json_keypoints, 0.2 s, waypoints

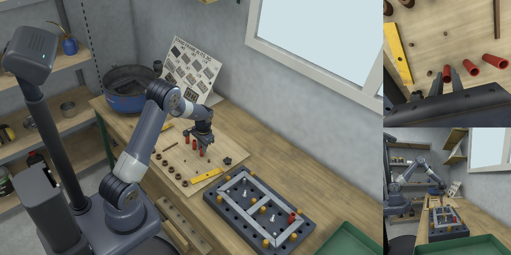R 536 103 60, 0 0 -100, -1 100 0, 20. Base. Camera -157 -660 1169, 46 56 -68, 78 -63 1
{"arm": {"points": [536.3, 102.6, 180.0, 536.2, 82.9, 60.0, 535.8, 123.2, 60.1]}, "base": [0.0, 0.0, 0.000]}

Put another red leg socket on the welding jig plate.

{"arm": {"points": [536.1, 99.4, 208.2, 536.0, 89.3, 88.2, 535.8, 109.7, 88.2]}, "base": [0.0, -0.2, 0.000]}
